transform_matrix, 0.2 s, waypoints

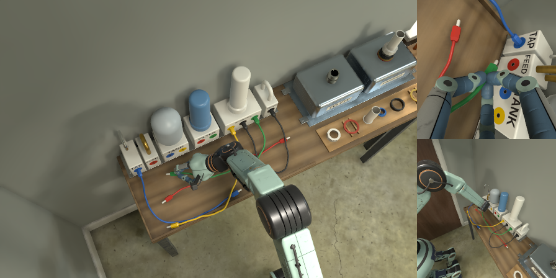R 572 134 88, 32 65 -69, 93 -6 37, 2, tips 0 -8 146, 7 4 144, -9 7 147. Base. Camera 173 210 1414, 33 -16 -93, -44 -90 -1
matrix: -0.197 0.928 0.316 0.572 0.754 -0.063 0.654 0.134 0.627 0.368 -0.687 0.088; gripper: 0.002; thumb: 0.000 -0.008 0.146; index: 0.007 0.004 0.144; middle: -0.009 0.007 0.147
base: 0.000 0.000 0.000

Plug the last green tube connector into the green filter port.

matrix: -0.086 0.902 0.424 0.568 0.761 -0.216 0.612 0.114 0.643 0.375 -0.668 0.100; gripper: 0.000; thumb: 0.000 -0.004 0.144; index: 0.006 0.003 0.143; middle: -0.003 0.002 0.143
